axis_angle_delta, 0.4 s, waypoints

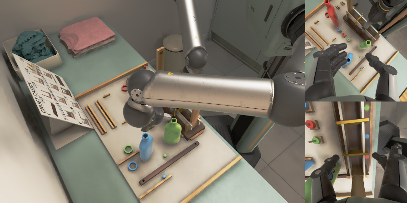R 402 125 118, 6 -10 -99, -86 -51 0, 85, tips 0 -53 145, 23 91 139, 0 49 146, -23 92 138. L 543 298 310, -18 -51 -84, -95 30 2, 46, tips 0 33 144, 23 -31 146, 0 -31 146, -23 -32 146. Base. Camera 569 718 949, -3 -60 -80, -100 7 -1

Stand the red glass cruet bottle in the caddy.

right position: -0.1 0.0 2.4; rotation: -0.84 0.54 0.08 0.1; gripper: 8.9; thumb: 0.0 -0.2 0.0; index: 0.0 1.2 -1.0; middle: 0.0 0.3 0.0; ring: 0.0 0.7 -0.6
left position: 0.0 -0.1 0.0; rotation: -0.96 0.04 -0.27 0.6; gripper: 4.7; index: 0.0 0.1 0.0; middle: 0.0 0.0 0.0; ring: 0.0 0.0 0.0
base: 0.0 0.0 0.0
